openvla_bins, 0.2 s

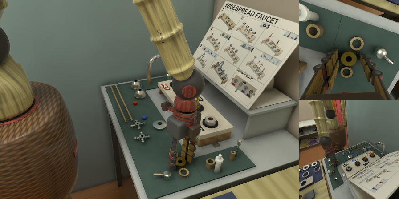R 99 192 754, 0 84 55, -77 35 -53, 51. Camera 599, -1 -84 -55

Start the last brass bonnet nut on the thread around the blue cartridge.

128 128 128 128 128 128 60
